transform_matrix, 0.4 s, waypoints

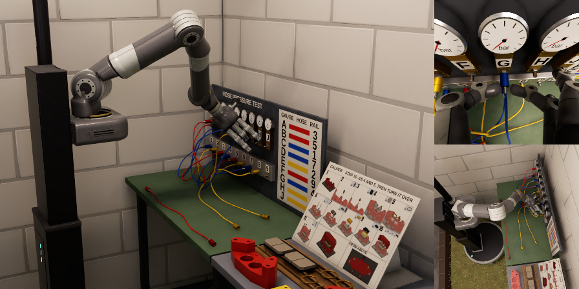R 708 29 243, 68 -11 -73, -16 -99 0, 15, tips 0 -22 159, 30 95 176, 0 16 161, -30 95 176. Base. Camera -508 -1946 830, 47 85 -26, 88 -48 -1
matrix: 0.717 -0.163 0.677 0.708 -0.117 -0.987 -0.113 0.029 0.687 0.002 -0.727 0.243; gripper: 0.015; thumb: 0.000 -0.022 0.159; index: 0.030 0.095 0.176; middle: 0.000 0.016 0.161; ring: -0.030 0.095 0.176
base: 0.000 0.000 0.000

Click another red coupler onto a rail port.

matrix: 0.719 -0.072 0.691 0.666 -0.049 -0.997 -0.054 0.035 0.693 0.005 -0.721 0.262; gripper: 0.028; thumb: 0.000 -0.027 0.158; index: 0.030 0.120 0.161; middle: 0.000 0.024 0.161; ring: -0.030 0.122 0.159
